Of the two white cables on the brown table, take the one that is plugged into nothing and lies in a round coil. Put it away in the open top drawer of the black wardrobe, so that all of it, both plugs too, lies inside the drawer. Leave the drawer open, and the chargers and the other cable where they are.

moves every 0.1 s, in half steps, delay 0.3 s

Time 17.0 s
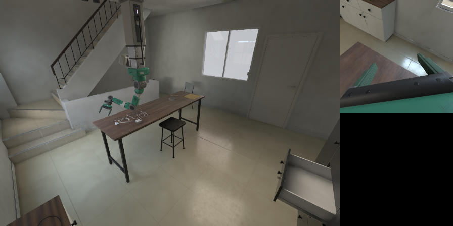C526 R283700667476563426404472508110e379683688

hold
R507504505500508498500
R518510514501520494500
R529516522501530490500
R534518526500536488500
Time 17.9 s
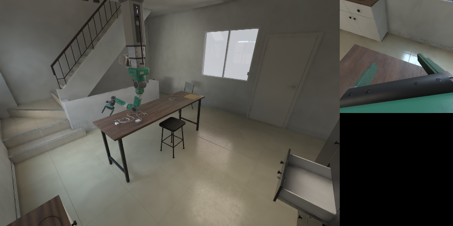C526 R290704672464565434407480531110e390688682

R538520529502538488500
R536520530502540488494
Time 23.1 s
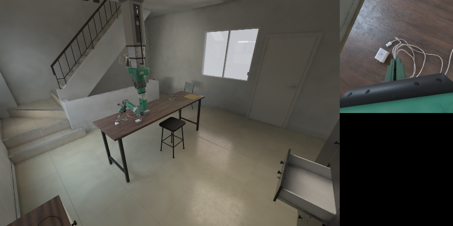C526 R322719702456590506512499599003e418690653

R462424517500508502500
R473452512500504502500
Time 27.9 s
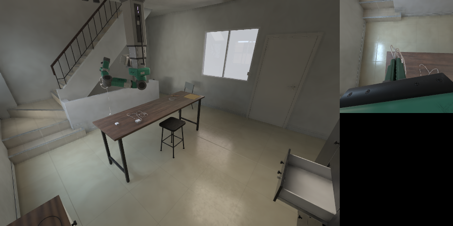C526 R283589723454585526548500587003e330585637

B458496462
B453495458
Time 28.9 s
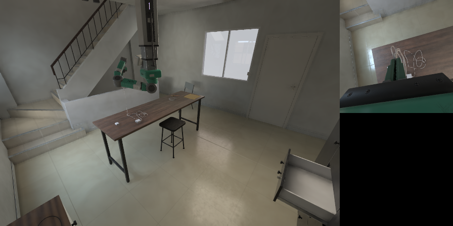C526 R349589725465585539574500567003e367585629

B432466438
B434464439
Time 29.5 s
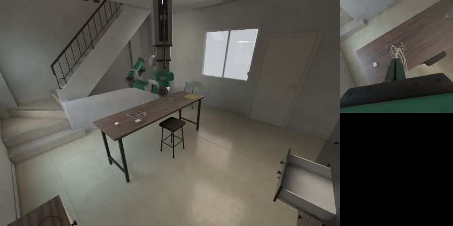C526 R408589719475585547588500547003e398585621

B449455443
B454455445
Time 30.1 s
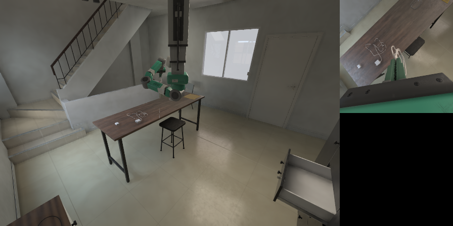C526 R479589703489585552598500521003e446585611

B476466462
B480470467
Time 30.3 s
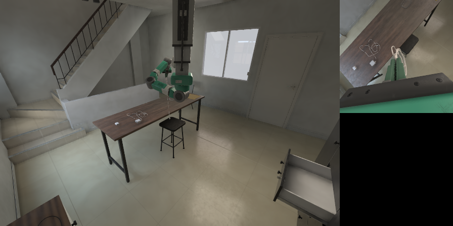C526 R496589698492585552599500514003e457585608

B484474472
B487478476
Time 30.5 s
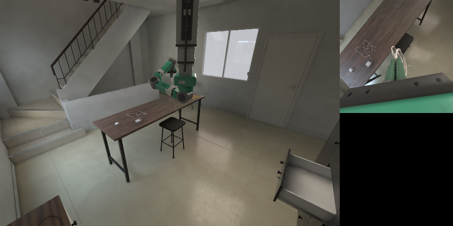C526 R512590694496585553600500509003e467585606

B490482481
B493487486
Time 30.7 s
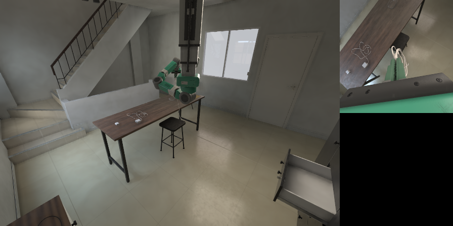C526 R522590690498585553600500504003e474585604

B496492491
hold
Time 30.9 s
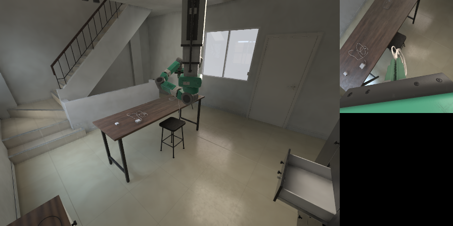C526 R530590687499585553600500501003e479585603

B499497497
B497494493
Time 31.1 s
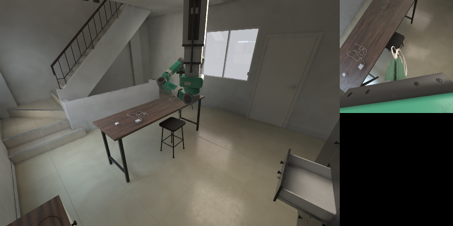C526 R534590686500585553600500500003e482585603

B494489487
B492484482
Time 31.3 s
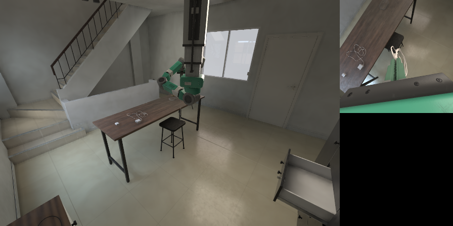C526 R534589686500585553600500499003e482585603

B490478477
B488473471
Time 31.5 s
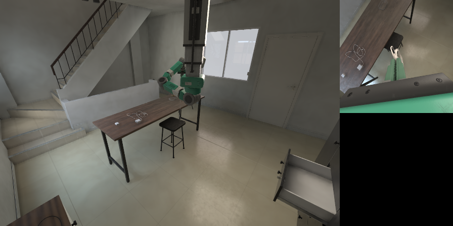C526 R539589684501585553600500498003e485585602

B486468466
B485463461
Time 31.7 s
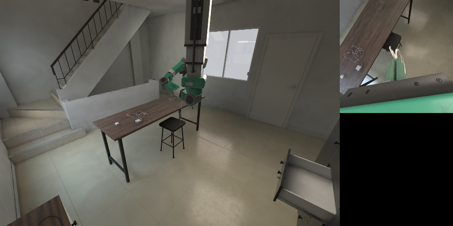C526 R547589682503585553600500494003e490585601

B484458457
B483453452
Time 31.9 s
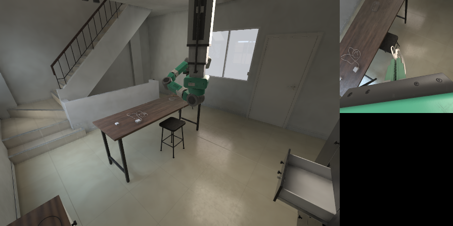C526 R559589677506585553599500490003e499585599

B483448449
B485443445
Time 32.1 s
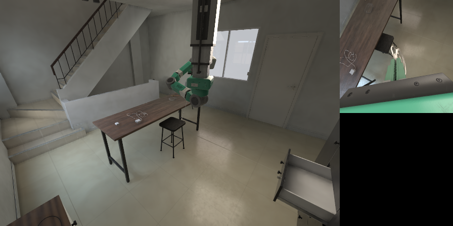C526 R575589670509585552599500483003e510585596

B487439443
B488435441
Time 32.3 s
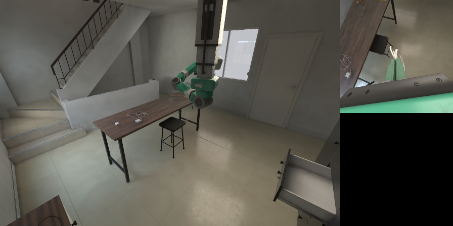C526 R594589661513585551597500476003e524585592

B489431439
B492427436
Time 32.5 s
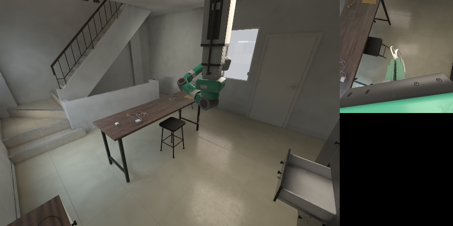C526 R616589650517585550595500468003e540585587

B496425435
B500425435
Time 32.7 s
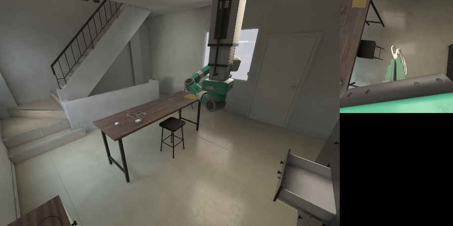C526 R638589636521585548592500460003e557585580

B504425434
B507426435
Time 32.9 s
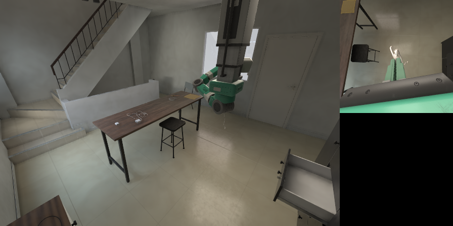C526 R663589620526585546587500451003e577585573

B510426436
B513429437
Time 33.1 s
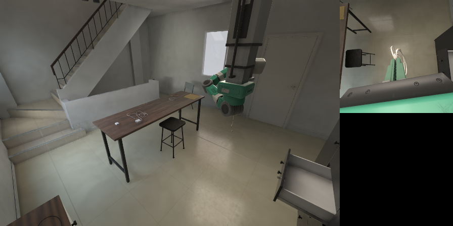C526 R687590603530585543582500443003e597585564

B516433439
B519436441
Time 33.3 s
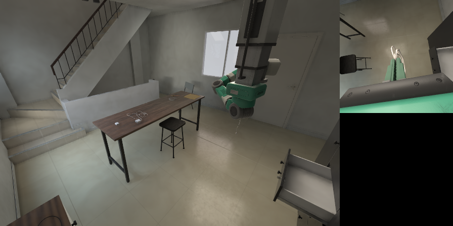C526 R710590585534585540576500435003e617585555

B521440443
B521445446
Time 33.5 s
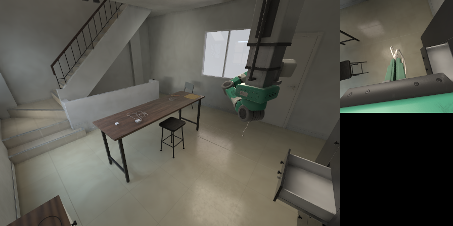C526 R726589571537585538572500430003e626585550

B521450450
B522455454
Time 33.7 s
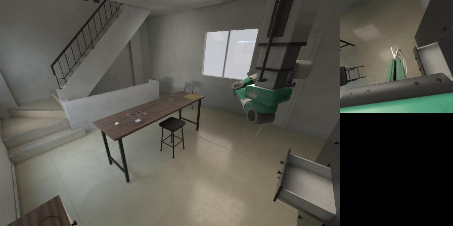C526 R751589549541585534564500423003e653585536

B521461459
B519467463
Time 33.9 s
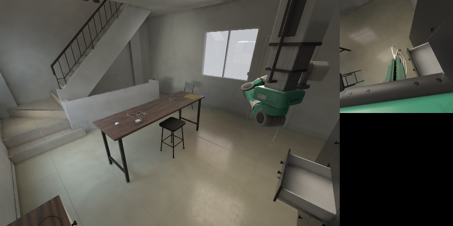C526 R766589533543585531558500418003e668585527

B517471467
B515476473
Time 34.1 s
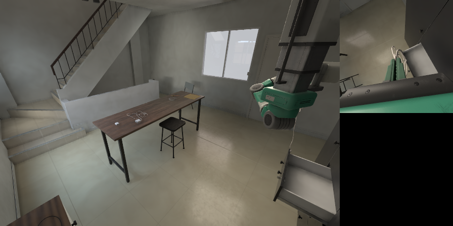C526 R779589520545585528553500415003e681585520

B513482478
B510487483
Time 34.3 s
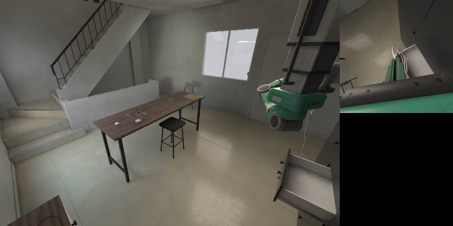C526 R789589509546585526548500412003e690585514

B506491489
B503496495
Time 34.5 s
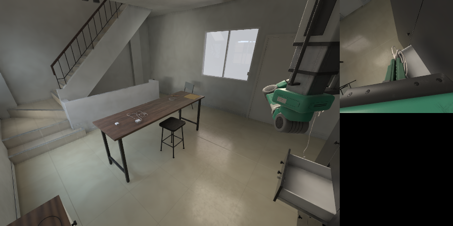C526 R795589501547585524545500411003e697585510

hold
hold
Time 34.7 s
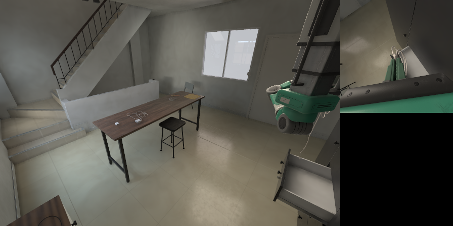C526 R798589497548585523544500410003e700585507

hold
hold
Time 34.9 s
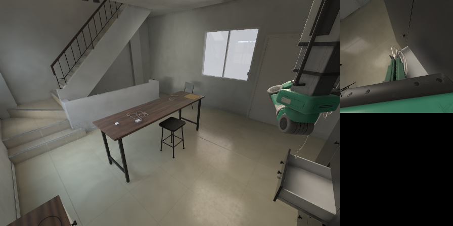C526 R799589497548585523543500410003e701585507

hold
hold
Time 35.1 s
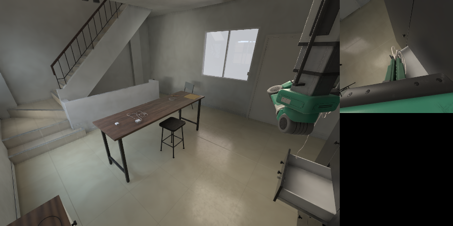C526 R798589497548585523543500410003e701585507

hold
hold
